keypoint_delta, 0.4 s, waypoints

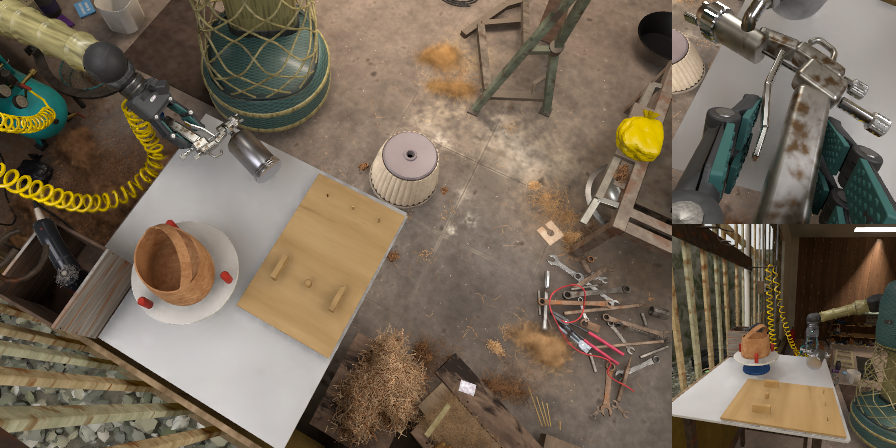R -366 992 612, 59 74 -31, -46 -1 -89, 47. Base. Camera 1054, 0 94 35, 100 0 0

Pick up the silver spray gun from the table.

R496482501500493482516494512 B500500500
